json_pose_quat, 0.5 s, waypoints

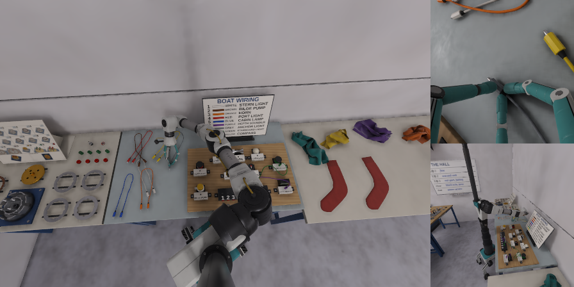R 554 -46 1, -46 43 -78, 57 -53 -63, 10, tips 0 -15 199, 8 4 199, -8 4 199. Base. Camera 33 -44 1105, 38 -27 -89, -59 -81 0
{"arm": {"position": [0.554, -0.046, 0.001], "rotation": [0.306, -0.864, -0.378, 0.132], "gripper": 0.010, "thumb": [0.000, -0.015, 0.199], "index": [0.008, 0.004, 0.199], "middle": [-0.008, 0.004, 0.199]}, "base": [0.000, 0.000, 0.000]}

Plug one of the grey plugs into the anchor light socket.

{"arm": {"position": [0.554, -0.047, 0.016], "rotation": [0.304, -0.865, -0.377, 0.132], "gripper": 0.000, "thumb": [0.000, -0.016, 0.199], "index": [0.002, 0.003, 0.198], "middle": [-0.002, 0.003, 0.198]}}
